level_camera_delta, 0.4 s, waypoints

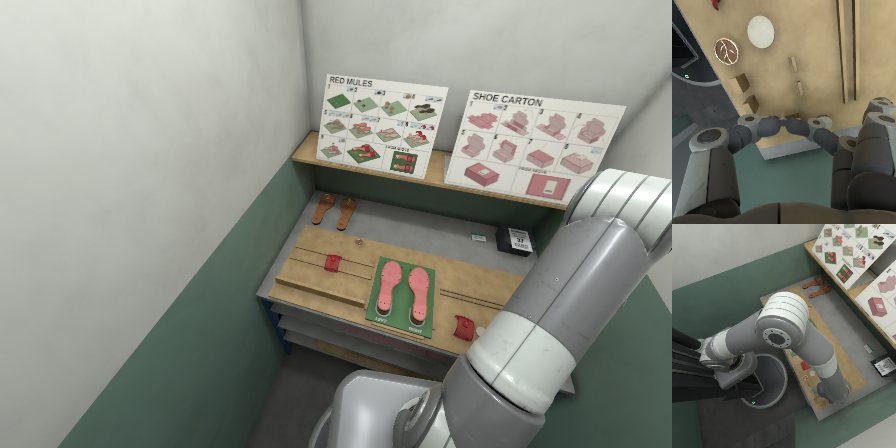R 610 825 287, 0 100 0, 61 0 79, 6, tips 0 -17 158, 30 114 166, 0 12 160, -30 113 166. Base. Camera 1710, 0 73 68, 100 0 0

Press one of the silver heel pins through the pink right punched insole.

R364484535500500500495t500501499i500505496m500498499r500500500 B500500500
